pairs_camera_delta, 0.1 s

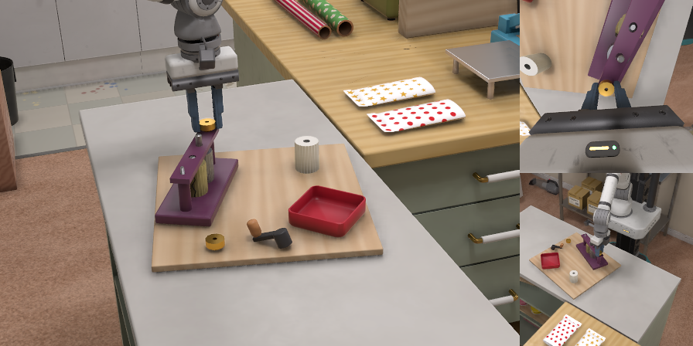R -89 -86 1456, 5 88 47, -96 18 -22, 27. Camera 708, -4 -88 -47

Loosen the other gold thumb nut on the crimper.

position x=+0 y=-1 z=+0 rotation rx=-1.7 ry=-22.8 rz=-12.4 grip=-5
